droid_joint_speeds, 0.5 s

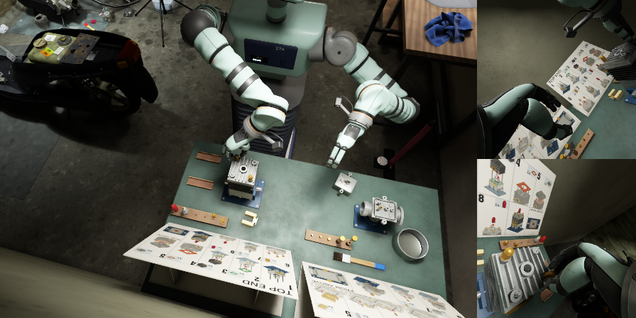R joints 139 23 -114 77 145 -110 165, 540 -18 207, 0 0 -100, 46 -89 0, 17, tips 14 24 104, 20 53 105, 5 54 105. L joints 39 64 6 132 84 -92 60, 508 259 242, 41 -13 -90, -86 26 -43, 37, tips 12 -14 105, 17 -64 105, 4 -64 106. Torso joints 185. Base. Camera 933 94 969, -45 -12 -89, -24 97 -1

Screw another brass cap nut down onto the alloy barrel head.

[-0.19, 0.43, 0.38, 0.58, -0.88, 0.41, -0.77, 0.74, -0.001, 0.002, 0.000, 0.000, 0.000, 0.000, 0.000, 0.000, 0.000, 0.01, 0.00, -0.01, 0.00, 0.00, 0.00, 0.01, 0.54, 0.000, 0.000, 0.000, 0.000, 0.000, 0.000, 0.000, 0.000, 0.000, 0.000, 0.000, 0.000, 0.000]
